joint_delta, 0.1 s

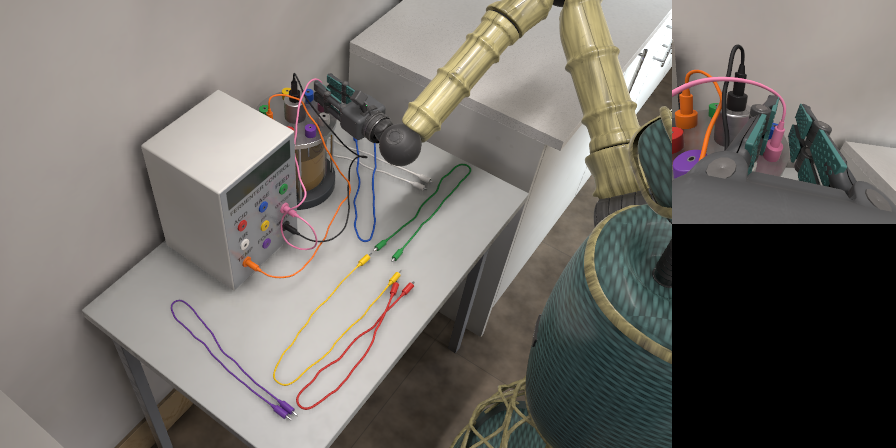R joints 142 49 31 131 -162 -91 -61, 746 -372 273, 86 -51 -1, -51 -86 1, 26. Torso joints 459. Base. Camera 357 805 1283, 19 -62 -76, -95 -31 2

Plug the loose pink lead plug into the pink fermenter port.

R505498504522507479503500 B500500500
